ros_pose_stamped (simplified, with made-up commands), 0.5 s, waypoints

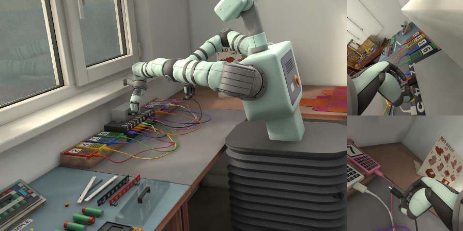R 516 -303 67, 11 -1 -99, -8 -100 0, 0, tips 15 33 90, 16 46 92, 5 37 59. L 622 55 94, 9 3 -100, 34 -94 0, 6, tips 13 -26 91, 15 -53 92, 6 -36 61. Base. Camera -234 1386 573, 43 -85 -30, -90 -42 -8
right_pose: {position: {x: 0.5163, y: -0.3035, z: 0.0673}, orientation: {x: 0.998, y: -0.041, z: 0.057, w: 0.003}}
right_gripper: {position: 0.0000}
right_thumb: {thumb_x: 0.0147, thumb_y: 0.0332, thumb_z: 0.0902}
right_index: {index_x: 0.0156, index_y: 0.0459, index_z: 0.0915}
right_middle: {middle_x: 0.0054, middle_y: 0.0370, middle_z: 0.0592}
left_pose: {position: {x: 0.6216, y: 0.0552, z: 0.0939}, orientation: {x: -0.984, y: -0.171, z: -0.048, w: 0.009}}
left_gripper: {position: 0.0059}
left_thumb: {thumb_x: 0.0133, thumb_y: -0.0259, thumb_z: 0.0909}
left_index: {index_x: 0.0150, index_y: -0.0530, index_z: 0.0915}
left_middle: {middle_x: 0.0055, middle_y: -0.0359, middle_z: 0.0613}
base: {forward: 0.0000, left: 0.0000, turn_left: 0.000}

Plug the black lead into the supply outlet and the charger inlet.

right_pose: {position: {x: 0.5176, y: -0.2888, z: 0.0672}, orientation: {x: 0.998, y: -0.041, z: 0.057, w: 0.003}}
right_thumb: {thumb_x: 0.0152, thumb_y: 0.0369, thumb_z: 0.0882}
right_index: {index_x: 0.0160, index_y: 0.0423, index_z: 0.0893}
right_middle: {middle_x: 0.0054, middle_y: 0.0371, middle_z: 0.0590}
left_pose: {position: {x: 0.5914, y: 0.0739, z: 0.1244}, orientation: {x: -0.983, y: -0.179, z: -0.049, w: 0.010}}
left_gripper: {position: 0.0092}
left_thumb: {thumb_x: 0.0142, thumb_y: -0.0242, thumb_z: 0.0906}
left_index: {index_x: 0.0141, index_y: -0.0559, index_z: 0.0917}
left_middle: {middle_x: 0.0055, middle_y: -0.0365, middle_z: 0.0624}
base: {forward: -0.0002, left: 0.0000, turn_left: 0.000}
